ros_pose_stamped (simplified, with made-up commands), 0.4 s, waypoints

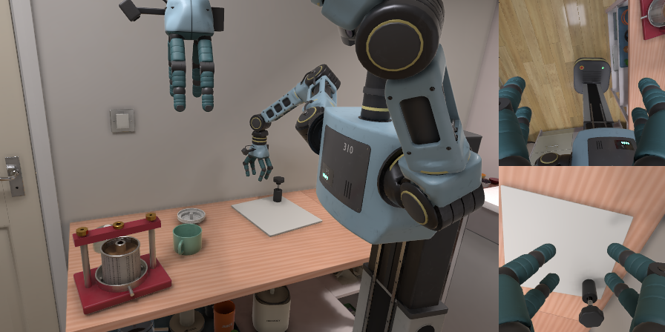R 113 -662 982, 1 1 -100, 52 -85 0, 52, tips 19 -34 131, 19 34 131, -19 34 131, -19 -34 131. L 456 122 1414, 0 0 -100, 0 -100 0, 112, tips 19 66 131, 19 -66 131, -19 -66 131, -19 66 131. Base. Camera 505 669 1490, -25 -91 -32, -97 24 5
right_pose: {position: {x: 0.1127, y: -0.6623, z: 0.9822}, orientation: {x: -0.963, y: -0.271, z: -0.006, w: 0.002}}
right_gripper: {position: 0.0519}
right_thumb: {thumb_x: 0.0186, thumb_y: -0.0342, thumb_z: 0.1312}
right_index: {index_x: 0.0186, index_y: 0.0339, index_z: 0.1311}
right_middle: {middle_x: -0.0186, middle_y: 0.0338, middle_z: 0.1313}
right_ring: {ring_x: -0.0186, ring_y: -0.0340, ring_z: 0.1308}
left_pose: {position: {x: 0.4562, y: 0.1222, z: 1.4141}, orientation: {x: -1.000, y: -0.001, z: 0.001, w: 0.000}}
left_gripper: {position: 0.1117}
left_thumb: {thumb_x: 0.0186, thumb_y: 0.0661, thumb_z: 0.1310}
left_index: {index_x: 0.0186, index_y: -0.0661, index_z: 0.1310}
left_middle: {middle_x: -0.0186, middle_y: -0.0661, middle_z: 0.1310}
left_ring: {ring_x: -0.0186, ring_y: 0.0661, ring_z: 0.1310}
base: {forward: 0.0000, left: 0.0000, turn_left: 0.000}

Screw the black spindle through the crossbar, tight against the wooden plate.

right_pose: {position: {x: -0.0240, y: -0.7702, z: 0.9621}, orientation: {x: -0.925, y: -0.380, z: -0.002, w: -0.001}}
right_thumb: {thumb_x: 0.0186, thumb_y: -0.0343, thumb_z: 0.1312}
right_index: {index_x: 0.0186, index_y: 0.0342, index_z: 0.1311}
right_middle: {middle_x: -0.0186, middle_y: 0.0336, middle_z: 0.1313}
right_ring: {ring_x: -0.0186, ring_y: -0.0343, ring_z: 0.1309}
left_pose: {position: {x: 0.4560, y: 0.1222, z: 1.4141}, orientation: {x: -1.000, y: 0.000, z: 0.001, w: 0.000}}
base: {forward: -0.0001, left: 0.0000, turn_left: 0.000}
